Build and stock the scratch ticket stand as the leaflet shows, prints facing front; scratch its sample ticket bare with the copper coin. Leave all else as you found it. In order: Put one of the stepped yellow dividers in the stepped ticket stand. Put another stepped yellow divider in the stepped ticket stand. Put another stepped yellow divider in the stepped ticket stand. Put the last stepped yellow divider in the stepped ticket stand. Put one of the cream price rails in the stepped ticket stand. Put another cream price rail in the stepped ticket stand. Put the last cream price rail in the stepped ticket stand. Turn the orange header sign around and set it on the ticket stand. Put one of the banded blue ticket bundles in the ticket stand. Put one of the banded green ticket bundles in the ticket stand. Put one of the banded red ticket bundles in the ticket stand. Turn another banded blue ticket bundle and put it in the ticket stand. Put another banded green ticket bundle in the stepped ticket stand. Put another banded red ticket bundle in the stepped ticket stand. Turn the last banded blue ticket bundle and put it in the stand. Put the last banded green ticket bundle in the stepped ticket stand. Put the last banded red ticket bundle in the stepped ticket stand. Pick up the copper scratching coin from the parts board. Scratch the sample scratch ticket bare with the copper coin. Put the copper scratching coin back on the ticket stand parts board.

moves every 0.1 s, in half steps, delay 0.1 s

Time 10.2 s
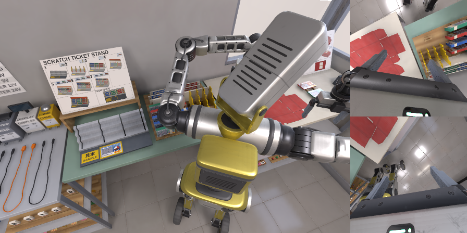C549 R652653369500600500595500470110e667611299 L581646421500600500405500530110e509596421

B505501515
B505501514
B505500513
B505499512
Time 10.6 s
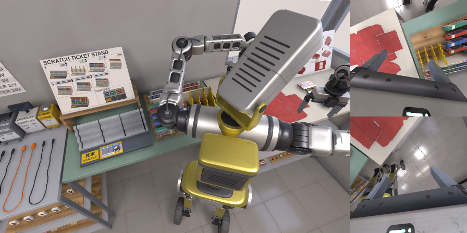C549 R650653376500600500597500475110e668611307 L577646425500600500403500525110e505596422

B504500511
B503500510
B503500508
B503500507
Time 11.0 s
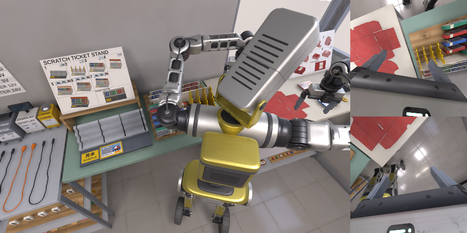C549 R649653381500600500598500478110e670611313 L575646428500600500402500522110e503596422

B502500505
B501500504
hold
hold
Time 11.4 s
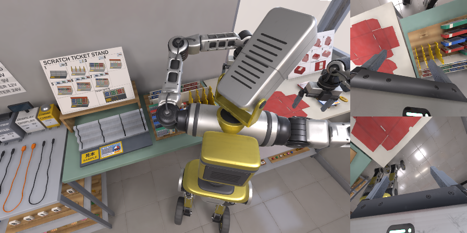C549 R649653384500600500598500480110e670611316 L573646429500600500402500520110e501596422

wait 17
L501500498498498499500
L504502493495496497500
L510502487491490492500
L515502478485484489500e492502502
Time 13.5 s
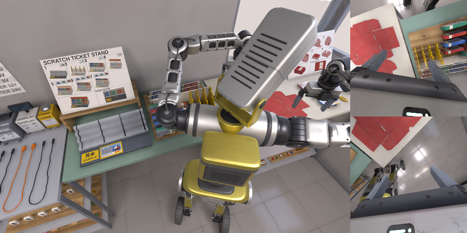C549 R649653384500600500598500480110e670611316 L574646428501600498402501519110e501596422

L519500471482480487500e490500501
L522498466477474484500e488506505
L527494460469468482500e484510507
L530488455462464483500e483510506
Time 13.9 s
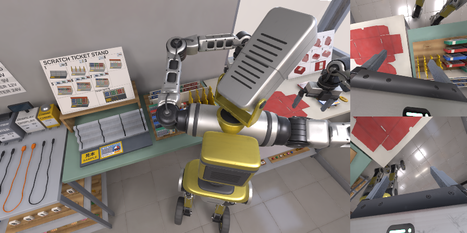C549 R649653384500600500598500480110e670611316 L577646423512598486401512503110e499597423

L534482453455458481500e480512507
L537472452450452483500e477514508
L538460453442446485500e477516508
L541448457433442489500e477516508
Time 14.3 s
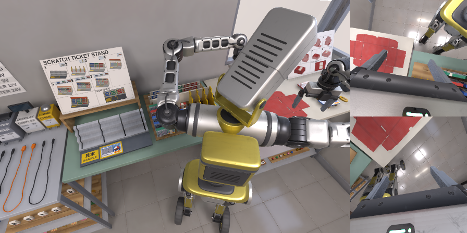C549 R649653384500600500598500480110e670611316 L586641411536584459410519461110e494600425

L542438466424440491500e473518507
L540426479415438495500e470520508
L536418493406436499500e468522507
L534414513399436504500e468524507
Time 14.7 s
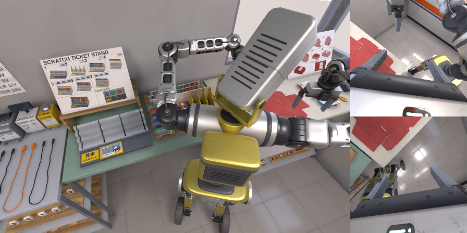C549 R649653384500600500598500480110e670611316 L595626405563551441439486422110e488604426

L530414533391438509500e467524506
L521416556383440511500e465524505
L512426576375444514500e466526503
L504442594368446514500e462526502
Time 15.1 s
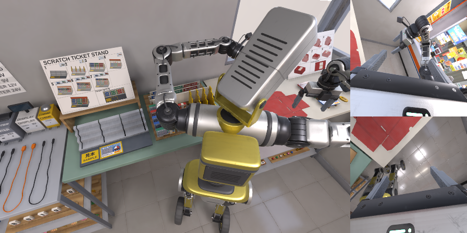C549 R649653384500600500598500480110e670611316 L600608414587510452478421444110e481609427

L495464610361450513500e463526500
L485488623358452511500
L474516630355452512500
L462544631353452511500
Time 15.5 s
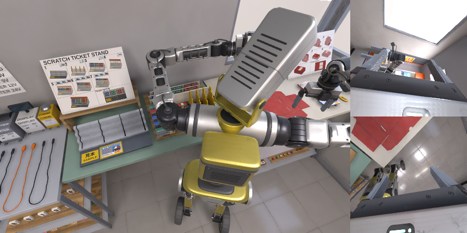C549 R649653384500600500598500480110e670611316 L598602438599488492492408538110e473614427

L450576624353450511500
L441602607356446510500
L431616585367444511500e467522493
L424626560379444514500e473510491
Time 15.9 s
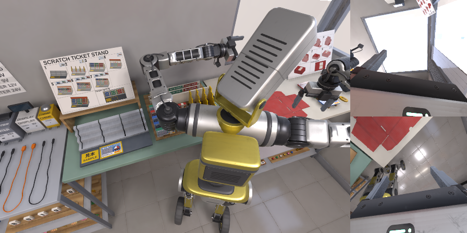C549 R649653384500600500598500480110e670611316 L589617461595507530472476593110e467618426

L418624539392444516500e475502491
L415620516402446518500
L412610501415450523500
L411598486427452527500
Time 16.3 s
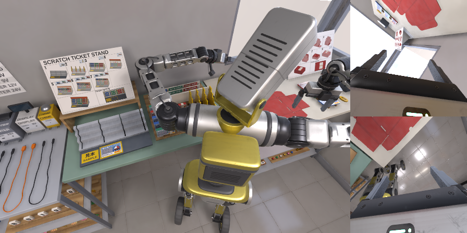C549 R649653384500600500598500480110e670611316 L571644470576549543436542564110e461620424

L413582478438456529500
L414568474445460531500e493500496
L415554472454466532500e495500497
L420542471462470531500e497498498
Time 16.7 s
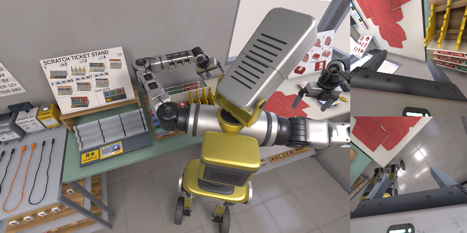C549 R649653384500600500598500480110e670612316 L552662466549582531413546514110e458620422

L426530472469474531500e497496498
L432522475471478530500e498498499
L437514478475482527500
L445508480482484524500
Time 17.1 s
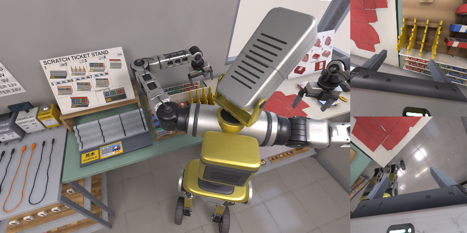C549 R649653384500600500598500480110e670611316 L536670459524596515404526486110e457619422

L454504480485486522500
L460502482486490520500
L467500486488492516500
L475500491491494511500
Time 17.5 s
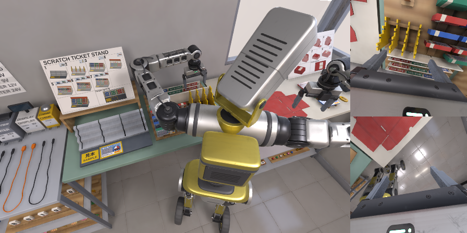C549 R649653384500600500598500480110e670611316 L524671454505600503404506473110e456618421

L483500493496496507500
L491500495497498505500
hold
hold
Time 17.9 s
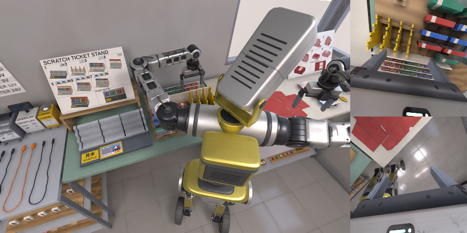C549 R649653384500600500598500480110e670611316 L521671453500600500405500470110e456617421

hold
L500504500500500500460
L500524500500500500460
L500548500501500498460
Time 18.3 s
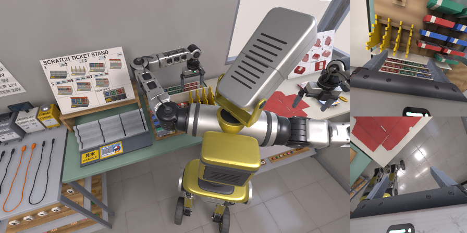C549 R649653384500600500598500480110e670611316 L521672453500600500405500470075e457618421

L499554502501500498460
L499548502500500500463
L500528500
hold
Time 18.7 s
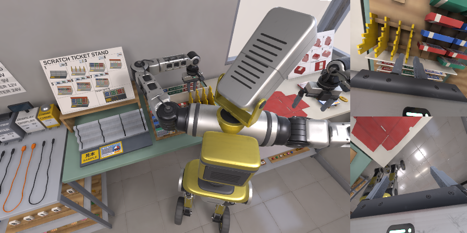C549 R649653384500600500598500480110e670611316 L521682453500600500405500470026e456622422

hold
hold
hold
L500524500
L500548500
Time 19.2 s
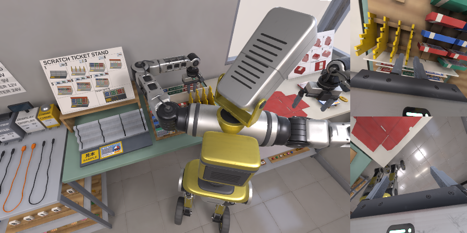C549 R649653384500600500598500480110e670611316 L521683453500600500405500470026e456623422

L500562500
L499562502
L500552500
L500536500
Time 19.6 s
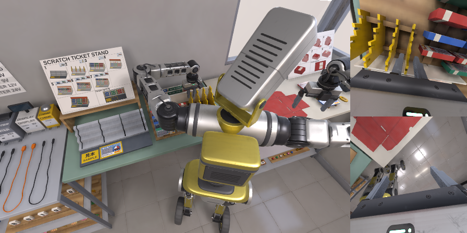C549 R649653384500600500598500480110e670611316 L521696453500600500405500470026e457629423

L500520500
hold
hold
L500498500500500500474
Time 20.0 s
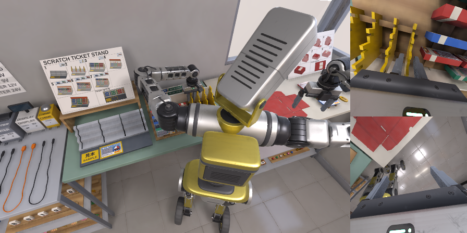C549 R649653384500600500598500480110e670611316 L521700453500600500405500470026e457631423

hold
hold
hold
hold
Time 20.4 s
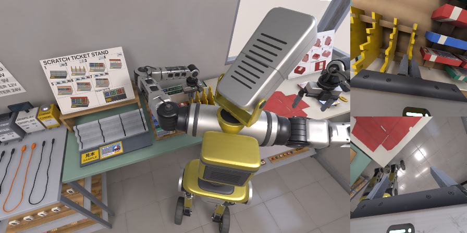C549 R649653384500600500598500480110e670611316 L521700453500600500405500470006e457631423

hold
L500464500
L496426500
L476412489
L454420476498500499500e453462469
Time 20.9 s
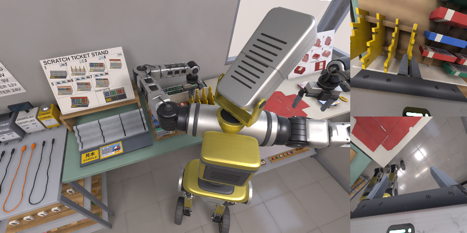C549 R649653384500600500598500480110e670611316 L521692453500600500405500470006e456628422

L428442466
L409464457
L402478453
L403482452
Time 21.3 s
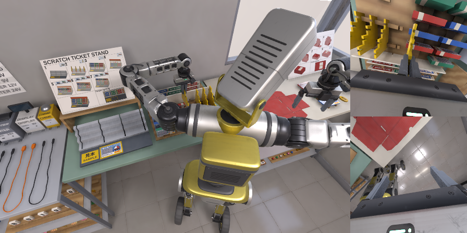C549 R649653384500600500598500480110e670612316 L506679447501600500405501470006e442623412

L403482452497498501500
L400482452
L400484454
L400484454
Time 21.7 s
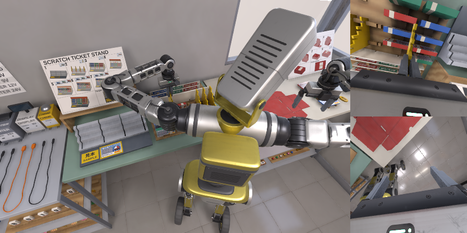C549 R649653384500600500598500480110e670612316 L485675436501600499405501469006e427625394

L400486454497500501500
L399488456
L397492459
L395496463499498502500
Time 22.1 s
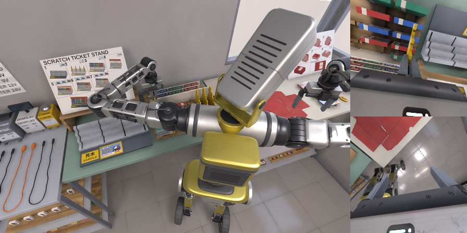C549 R649653384500600500598500480110e670612316 L463672426501600499405501469006e418630372

L394498465
L395500466498498499500
L395500466e503502430
L395500466e504482436
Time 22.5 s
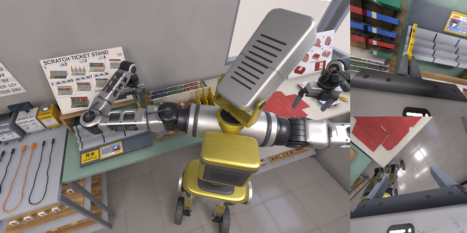C549 R649653384500600500598500480110e670612316 L441671419502600498405501468006e417634354

L395500466499500502500e506468446
Re500502500 L394500467e506470457
L394500467499500502500
L395500466
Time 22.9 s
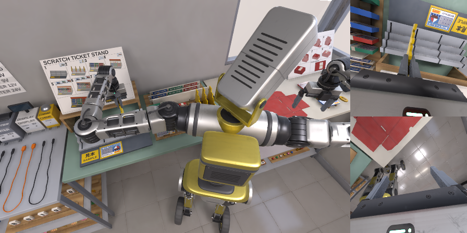C549 R649653384500600500598500480110e670611316 L418671411502600498405501468006e418629342

L395498466
L394500467499498502500
L394500467
L396500468
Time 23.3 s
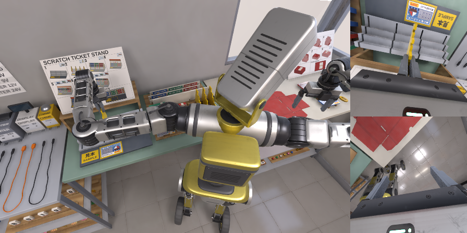C549 R649653384500600500598500480110e670612316 L392671403502600497406501467006e419627339

L396500468499500502500
L396500468
L398502469
L406504472497498501500
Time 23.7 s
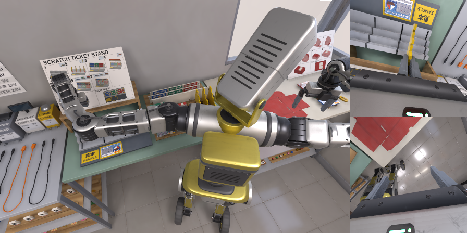C549 R649653384500600500598500480110e670612316 L372671396502600497406501467006e418626344

L433512480
L460520489499500502500
L480514495
hold
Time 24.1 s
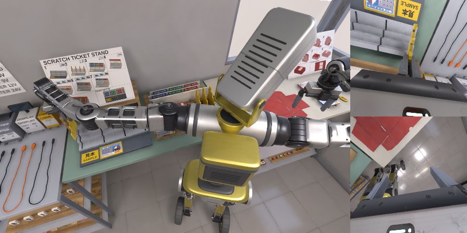C549 R649653384500600500598500480110e670612316 L357673391502600496406501466006e417626356

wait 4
L500500500
hold
hold
L501506503
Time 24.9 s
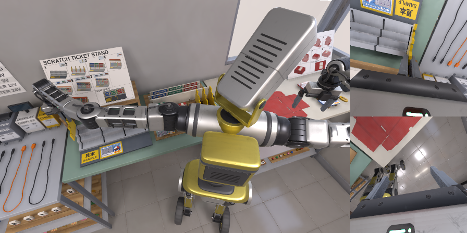C549 R649653384500600500598500480110e670612316 L356674391502600496406500466006e417626357

L500514504
L501514503
L500512500
L500508500
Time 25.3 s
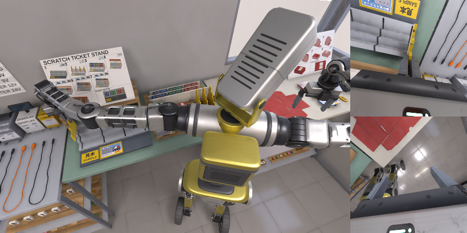C549 R649653384500600500598500480110e670612316 L356676392502600496406500466006e417627357

L500506500
L500504500
hold
hold
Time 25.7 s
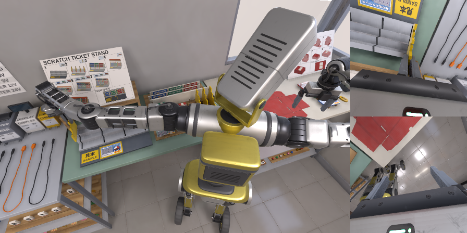C549 R649653384500600500598500480110e670612316 L356678392502600496406500466006e417627357

L500530500
L500562500
L500574500
L500568500
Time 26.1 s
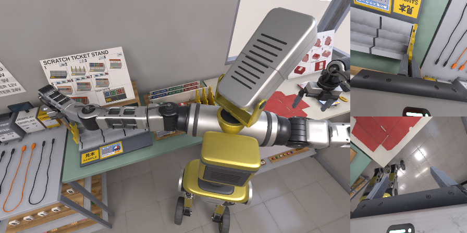C549 R649653384500600500598500480110e670612316 L356685392502600496406500466006e417629356

L501548498
L500526500
L498510503
L498504508502500501500
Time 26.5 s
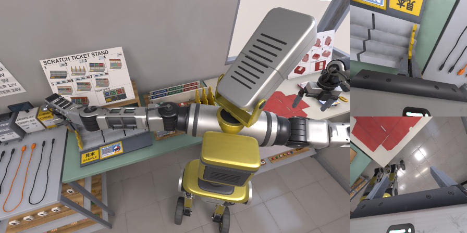C549 R649653384500600500598500480110e670612316 L356696392502600496406500466006e417631358

L498504503505500503500
L500504496507500504500
L501506494506500501500
L502508497
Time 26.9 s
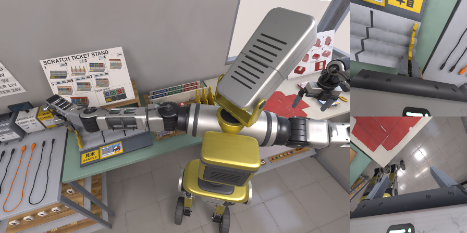C549 R649653384500600500598500480110e670612316 L356696392500600499406500466006e417631355

L501512498
L501512498
hold
hold
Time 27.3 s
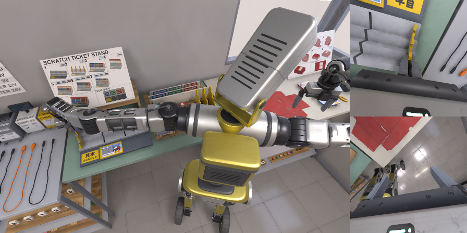C549 R649653384500600500598500480110e670612316 L356698391500600500406500466006e417632354

hold
L498504503500500500514
L498498503
L501466503
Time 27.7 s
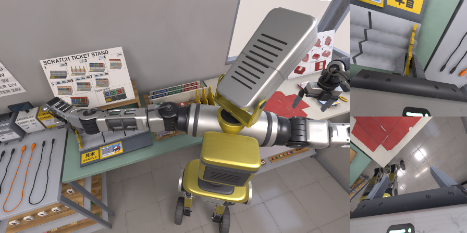C549 R649653384500600500598500480110e670612316 L356699391500600500406500466020e417632354

L503428499
L509408500e503484479
L523408508
L554440519500500500500
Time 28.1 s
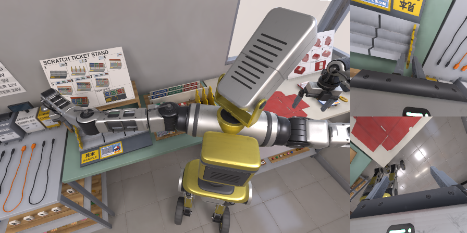C549 R649653384500600500598500480110e670612316 L358683392500600500406500466020e417629351

L587476529
L604494532500502500500
L607498534
L606500535
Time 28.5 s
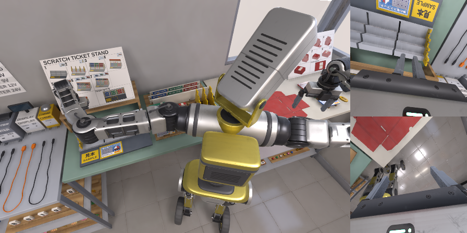C549 R649653384500600500598500480110e670612316 L379678399499600500405499467020e419627339

L606502535
L606502535e501506494
L606500535e499508502
L606500535e498502508
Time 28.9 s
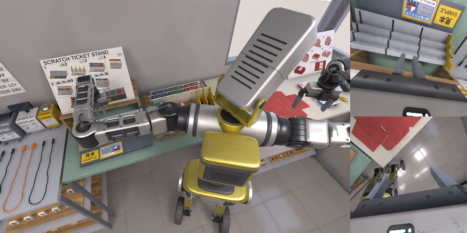C549 R649653384500600500598500480110e670612316 L399678405499600500406499467020e419627336

L606500535e496498516
L606500535e493502528
L606500535499502497500e492504539
L606500535e490506545
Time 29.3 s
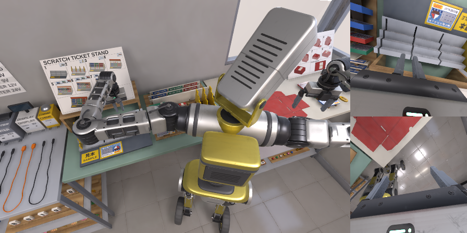C549 R649653384500600500598500480110e670612316 L421678413499600500405499467020e419628340

L605500534
L605500534
L605502534
L604502536
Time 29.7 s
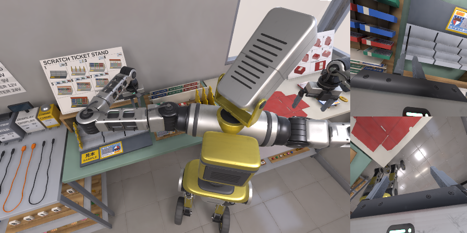C549 R649653384500600500598500480110e670612316 L444678420500600500405500468020e417628352

L604502536
L603502538
L602504540501502498503
L601506541
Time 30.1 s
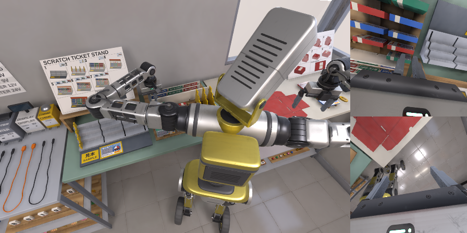C549 R649653384500600500598500480110e670612316 L467678428500600500405500468020e418629372

L600506543
L600506543e550504602
L600506543e558502595
L599506545e568502591
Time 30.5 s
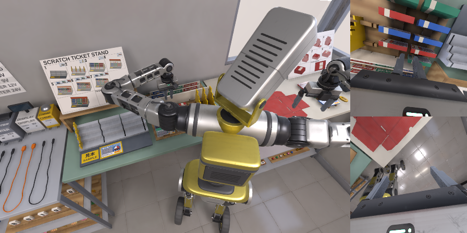C549 R649653384500600500598500480110e670611316 L489679438500600500405500469023e427631395

L599508545500502500503
L599508545
L600508543
L600508543
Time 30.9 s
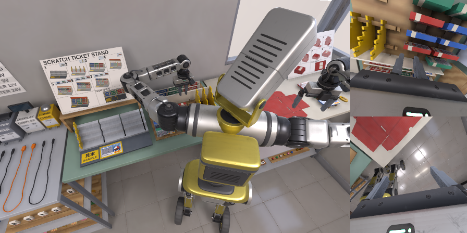C549 R649653384500600500598500480110e670612316 L510681447500600499405500470026e444632414

L597508544
L582506538
L563504527
L533502514
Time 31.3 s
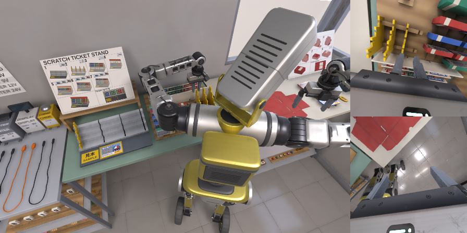C549 R649653384500600500598500480110e670612316 L530682456500600499405499470026e463633425

L510502506
hold
hold
hold
L500522500e498504499
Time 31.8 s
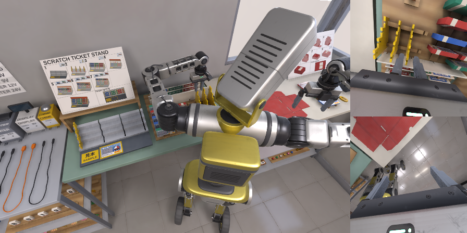C549 R649653384500600500598500480110e670612316 L533683457500600500405500470026e467633427

L500548500503502499500e497514498
L499562502
L499560502
L500550500
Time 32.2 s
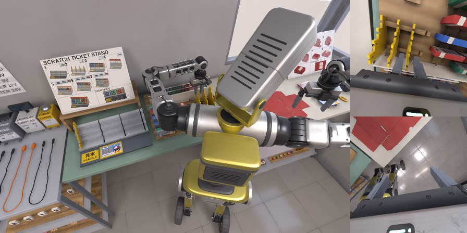C549 R649653384500600500598500480110e670612316 L533691457500600501404501471026e467636427

L500538500
L500520500
hold
hold
